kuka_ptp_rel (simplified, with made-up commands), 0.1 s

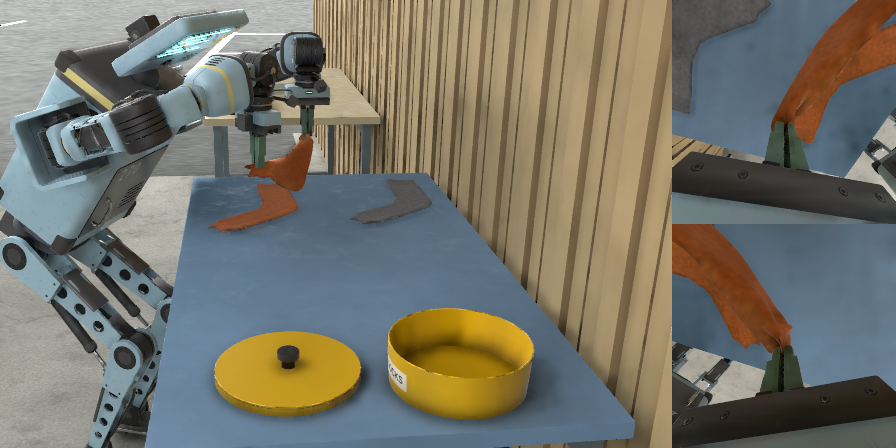R joints 143 33 -84 98 108 -103 11, 498 -142 183, -1 -1 -100, 84 -54 0, 3. L joints 144 38 -87 98 108 -102 1, 511 179 183, 0 0 -100, -88 -47 0, 4. Torso joints 285. Base. Camera 1109 -1695 642, -25 91 -34, 96 27 1

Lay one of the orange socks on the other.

R: PTP_REL {A1 -0.04, A2 -0.05, A3 -0.03, A4 -0.13, A5 -0.04, A6 0.00, A7 -0.09}
R: GRIP(1.5)
L: PTP_REL {A1 -0.04, A2 -0.04, A3 -0.03, A4 -0.13, A5 -0.03, A6 0.01, A7 -0.10}
L: GRIP(0.0)
SET_base({forward -2.4, left 3.8, turn_left 0.16})
